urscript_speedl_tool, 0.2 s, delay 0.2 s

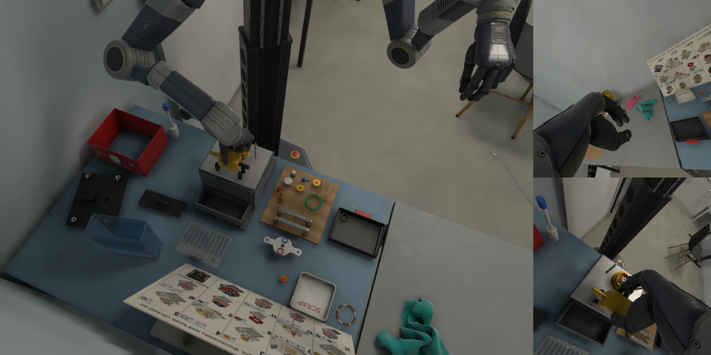R -74 843 527, -13 96 -25, 38 28 88, 32, tips 15 23 124, 23 71 126, 7 71 125, -10 43 56, -22 42 50. L 458 566 533, -1 97 -25, 4 25 97, 12, tips 16 -34 124, 23 -60 125, 7 -61 125, -10 -40 66, -22 -39 59. Base. Camera 1068, 3 88 48, 100 -4 0

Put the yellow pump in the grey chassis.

speedl(in_tool([-0.002, 0.005, 0.020, 0.00, 0.00, 0.00]), a=5) # right
rq_move(208) # right
set_thumb([0.000, 0.000, 0.000]) # right
set_index([0.000, 0.000, 0.000]) # right
set_middle([0.000, 0.000, 0.000]) # right
set_ring([0.000, 0.000, 0.000]) # right
set_little([0.000, 0.000, 0.000]) # right
speedl(in_tool([0.000, 0.000, 0.000, 0.00, 0.00, 0.00]), a=5) # left
rq_move(225) # left
set_thumb([0.000, 0.000, 0.000]) # left
set_index([0.000, 0.000, 0.000]) # left
set_middle([0.000, 0.000, 0.000]) # left
set_ring([0.000, 0.000, 0.000]) # left
set_little([0.000, 0.000, 0.000]) # left
set_base([0.000, 0.000, 0.00])
